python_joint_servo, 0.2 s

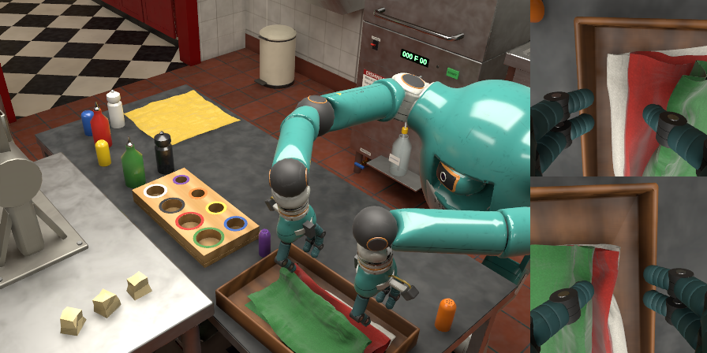R joints 124 36 -77 50 -76 105 40, 604 -82 79, -21 -1 -98, -98 -5 21, 40, tips 0 -29 145, 12 28 146, -12 28 147. L joints 126 44 -84 58 -68 100 45, 596 114 79, -20 -2 -98, 98 4 -20, 40, tips 0 29 145, 12 -28 146, -12 -28 147. Torso joints 363. Base. Camera 1239 531 902, -54 -62 -57, -76 65 0
right.servo_j([2.163, 0.625, -1.344, 0.870, -1.322, 1.833, 0.701])
right.gripper.move(0.040)
right.move_thumb(0.000, -0.029, 0.145)
right.move_index(0.012, 0.028, 0.146)
right.move_middle(-0.012, 0.028, 0.147)
left.servo_j([2.194, 0.766, -1.469, 1.020, -1.192, 1.747, 0.790])
left.gripper.move(0.040)
left.move_thumb(0.000, 0.029, 0.145)
left.move_index(0.012, -0.028, 0.146)
left.move_middle(-0.012, -0.028, 0.147)
torso.move(0.363)
base.move(0.000, 0.000, 0.000)

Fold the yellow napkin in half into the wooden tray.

right.servo_j([2.170, 0.645, -1.340, 0.910, -1.327, 1.821, 0.722])
right.gripper.move(0.044)
right.move_thumb(0.000, -0.032, 0.145)
right.move_index(0.012, 0.031, 0.146)
right.move_middle(-0.012, 0.032, 0.147)
left.servo_j([2.207, 0.783, -1.467, 1.051, -1.201, 1.737, 0.807])
left.gripper.move(0.045)
left.move_thumb(0.000, 0.033, 0.145)
left.move_index(0.012, -0.031, 0.146)
left.move_middle(-0.012, -0.032, 0.147)
